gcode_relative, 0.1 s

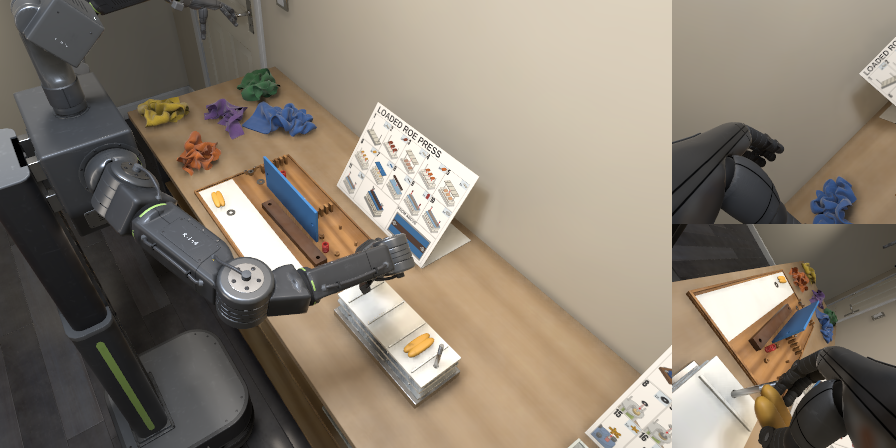R 489 -445 190, 29 1 -96, -3 100 0, 28, tips 13 18 104, 20 59 105, 6 58 105, -9 35 48, -18 34 44. L 511 345 453, 20 -2 -98, -98 9 -20, 81, tips 13 10 103, 18 -89 104, 3 -90 105, -11 -90 102, -24 -88 86. Base. Camera 10 -1002 1082, 39 58 -71, 83 -55 0

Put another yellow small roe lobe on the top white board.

T1 G91 G1 X-1.4 Y-2.1 Z-16.5 A0.0 B0.1 C0.2 S13.0
T2 G91 G1 X0.2 Y-0.3 Z0.0
